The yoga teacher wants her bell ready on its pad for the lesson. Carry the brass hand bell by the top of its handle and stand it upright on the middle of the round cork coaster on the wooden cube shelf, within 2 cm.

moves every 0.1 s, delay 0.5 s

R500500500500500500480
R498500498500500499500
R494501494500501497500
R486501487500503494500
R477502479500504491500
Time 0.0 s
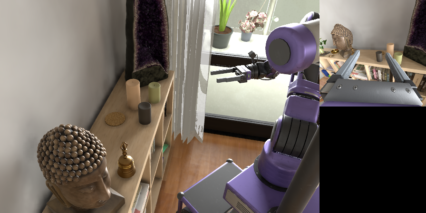C540 R561679505401507487489522597080e625605460

R470502472501505487500
R466503468501506484500
R464503466501506483500
R463504466500506484500
R463504465500506484500
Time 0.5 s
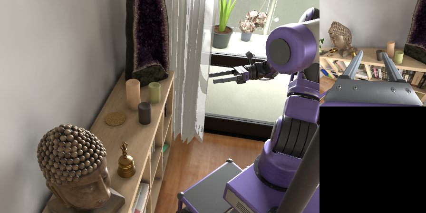C540 R558679502401511490492523597060e624601458

R463504464500507483500
R464504464501507483500
R464504465501506483500
R464504466500506484500
R464504465500506484500
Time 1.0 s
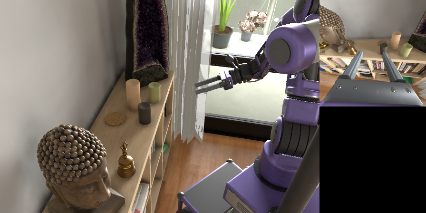C540 R539681486407538500509522597060e609581444

R465504464500507483500
R465505464500507483500
R472504472501505487500
R483503484501503492500
R490501491500502495500
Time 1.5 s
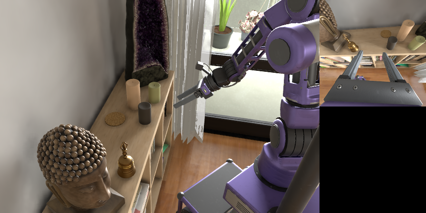C540 R517684465426567511529516594060e593568422

R492502492500501496500e491500495
R492502492500501496500e486499489
R492501492500501496500
R492501493500502496500
R492502492500502496500
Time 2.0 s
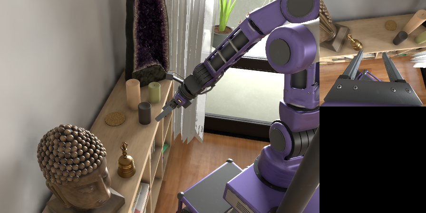C540 R503686451445582518540507591060e585565412

R491501491500502496500
R490502489500502496500
R486502486500502496500
R485503486500502496500
R485503486501502496500
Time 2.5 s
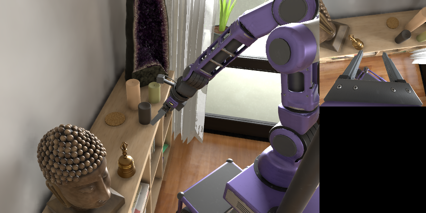C540 R499687447451585519543504590060e578565406

R484502485501501496500
R476504479
R468507474
R469509475e474513474
R475509481e477513475
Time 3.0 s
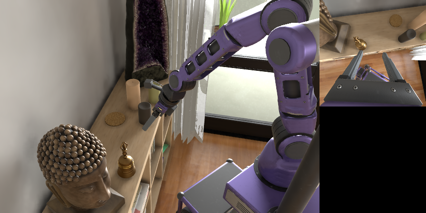C540 R492688440458589520546502589060e568566397

R483508488
R491507495
R496504499
hold
hold
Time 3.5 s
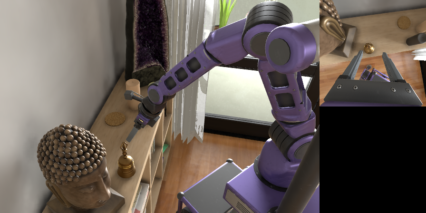C540 R478691429461590520547500588060e556571385

hold
R499504501
R497510502e491506499
R494519504
R491526505
R489530507500501500500
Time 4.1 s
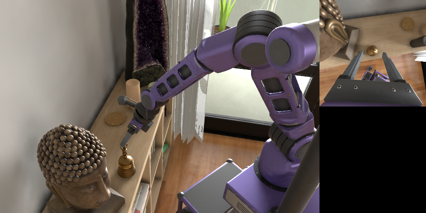C540 R474694427461590520547500588060e551574381

R488531506
R490527505
R492521505
R494514503
R496508502
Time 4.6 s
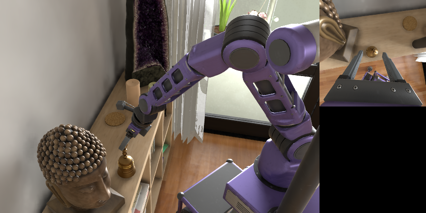C540 R472701429461590520547500588060e545578384

R498503501
hold
hold
hold
R501500500500500500460
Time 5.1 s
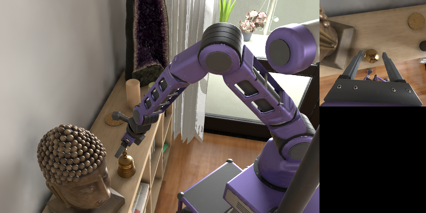C540 R466714432461590521547500588060e535585392

R500500500500500500460
R500500500500500500460
R500500500500500500460
R500500500500500500470
hold
R500497500
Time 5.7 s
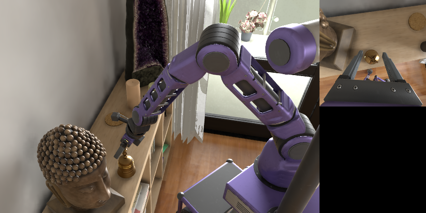C540 R466715432461590521547500588059e534586393

R500493500
R499485502
R499478505
R498476507
R498482508
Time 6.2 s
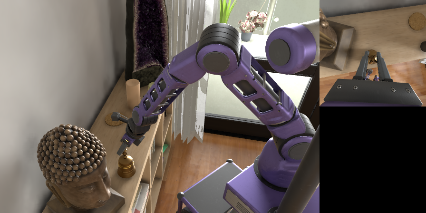C540 R466715432461590521547500588023e534586393

R498491506
R499496503
hold
hold
hold
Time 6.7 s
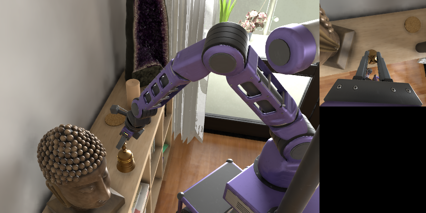C540 R466707434461590521547500588023e538583388

hold
hold
hold
hold
hold
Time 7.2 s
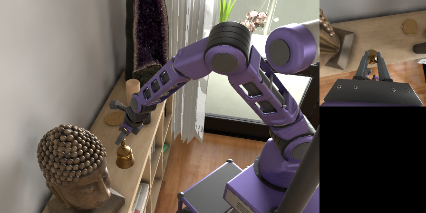C540 R465705435461590521547500588023e538583388

hold
hold
hold
hold
R499499505
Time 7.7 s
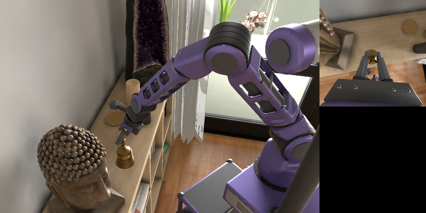C540 R465705435461590521547500588023e538583388

R497498511
R494497522
R491496531
R489496541
R488496546
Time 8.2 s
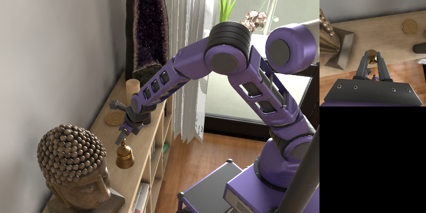C540 R465705435461590521547500588023e538583388

R487498549
R487498549
R487499549
R487499549
R486501549
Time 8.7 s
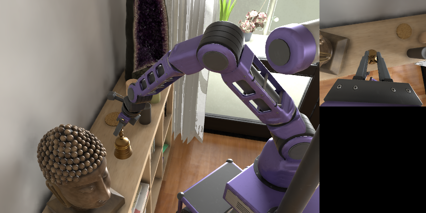C540 R462704447461590521547500588023e535586395

R486502549501501500500
R487504548
R487505547
R489508543
R490512534
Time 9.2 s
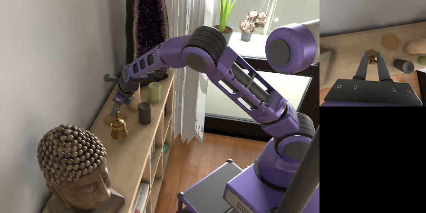C540 R455703476461590520547500588023e528596410

R493513522
R496513512
R499510505
R500508501
hold
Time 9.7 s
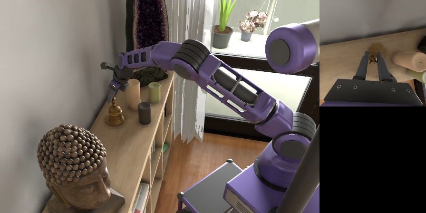C540 R449706502462590521548500588023e523613425

hold
hold
hold
R500501500
hold
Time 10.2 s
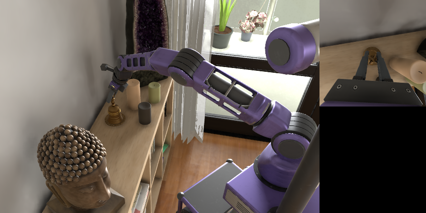C540 R447713509461590522548500588023e522622431

hold
hold
hold
hold
hold
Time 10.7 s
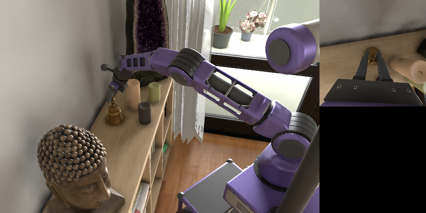C540 R447713509461590522548500587023e522622431

R500502500500500500537
hold
hold
hold
R500499500
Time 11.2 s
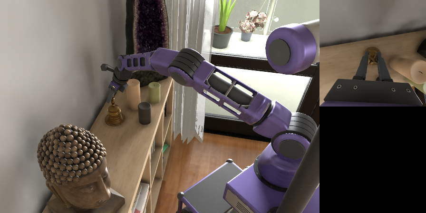C540 R447713509461590522548500587023e522622431

R501496499
R503492498
R507484497
R511475495
R514466493
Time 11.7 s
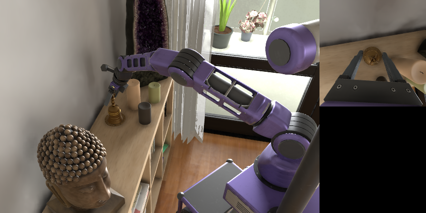C540 R447714509461590522548500588060e522622431

R517460491
R517461491
R515466492
R511476494
R507484497
